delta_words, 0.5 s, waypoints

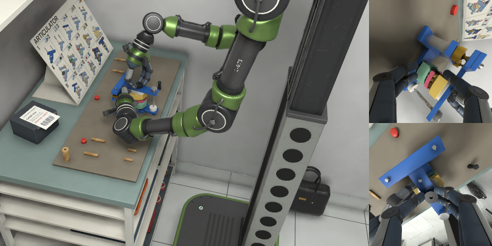R -97 953 1225, 2 100 1, 70 -2 72, 18, tips 0 -19 145, 12 15 146, -12 18 146. L -124 1018 1185, 5 57 82, -32 -77 56, 50, tips 0 34 145, 12 -33 146, -12 -33 146. Base. Camera 1947, 5 68 73, 100 -8 0

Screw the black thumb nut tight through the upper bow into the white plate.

R up 2 near 2 cw 9 tipleft 1 open 5t500498500i500502500m500503500 L right 0 tipaway 0 close 1t500500500i500500500m500501500 B500500500
